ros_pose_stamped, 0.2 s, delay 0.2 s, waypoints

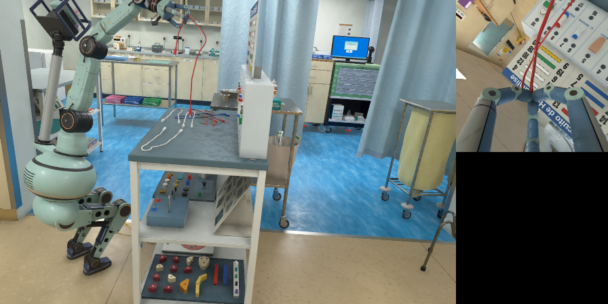R 289 -476 1377, 27 -92 -30, 92 34 -22, 1, tips 0 -7 132, 8 5 132, -7 6 132. Base. Camera -811 -1680 1336, 73 60 -33, 66 -75 7
pose: {position: {x: 0.2891, y: -0.4759, z: 1.3775}, orientation: {x: 0.405, y: 0.696, z: -0.408, w: 0.431}}
gripper: {position: 0.0010}
thumb: {thumb_x: 0.0000, thumb_y: -0.0074, thumb_z: 0.1323}
index: {index_x: 0.0080, index_y: 0.0047, index_z: 0.1315}
middle: {middle_x: -0.0068, middle_y: 0.0058, middle_z: 0.1322}
base: {forward: 0.0000, left: 0.0000, turn_left: 0.000}

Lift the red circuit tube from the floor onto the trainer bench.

pose: {position: {x: 0.2241, y: -0.5340, z: 1.3591}, orientation: {x: 0.430, y: 0.680, z: -0.431, w: 0.407}}
gripper: {position: 0.0000}
thumb: {thumb_x: 0.0000, thumb_y: 0.0005, thumb_z: 0.1269}
index: {index_x: -0.0017, index_y: -0.0012, index_z: 0.1236}
middle: {middle_x: 0.0035, middle_y: -0.0018, middle_z: 0.1231}
base: {forward: 0.0000, left: 0.0004, turn_left: 0.000}
